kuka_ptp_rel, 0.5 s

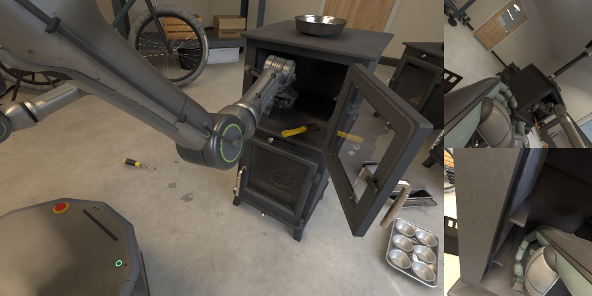R joints 35 15 69 22 -60 9, 812 -264 507, 9 21 -97, 100 -2 9, 0, tips 19 42 128, 25 66 130, 8 53 82, -12 49 74, -26 48 67. L joints 5 4 96 86 -52 14, 580 72 603, 0 -100 0, -100 0 1, 19, tips 20 -30 128, 20 -82 130, 7 -51 88, -12 -48 78, -26 -47 71. Torso joints 462. Camera 56 -580 921, 66 46 -59, 59 -81 3

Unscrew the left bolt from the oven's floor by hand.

R: PTP_REL {A1 0.06, A2 0.00, A3 -0.20, A4 0.04, A5 0.09, A6 -0.04}
R: GRIP(0.0)
R: SET_thumb({thumb_x -8.0, thumb_y -8.8, thumb_z 3.9})
R: SET_index({index_x 6.0, index_y 7.1, index_z 4.9})
L: PTP_REL {A1 0.05, A2 -0.01, A3 -0.10, A4 -0.01, A5 0.01, A6 -0.01}
L: GRIP(19.6)
